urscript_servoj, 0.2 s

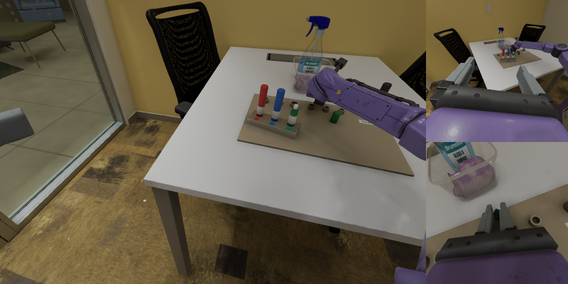R joints 120 60 55 70 35 69 52, 674 -612 766, 56 -62 -54, -75 -67 -1, 17. L joints 121 87 109 134 111 43 -16, 378 139 1024, 57 -82 -8, -81 -55 -20, 94. Torso joints 400. Base. Camera 131 -25 1126, 73 -22 -65, -29 -96 0
servoj([2.1015, 1.0503, 0.9615, 1.2293, 0.6145, 1.1979, 0.9051]) # right
rq_move(210) # right
servoj([2.1158, 1.5156, 1.9043, 2.3435, 1.9452, 0.7471, -0.2718]) # left
rq_move(0) # left
set_torso([0.400])
set_base([0.000, 0.000, 0.0000])

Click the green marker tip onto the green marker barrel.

servoj([2.1171, 1.0476, 0.9632, 1.2258, 0.6206, 1.2106, 0.8845]) # right
rq_move(254) # right
set_base([0.000, 0.000, -0.0001])
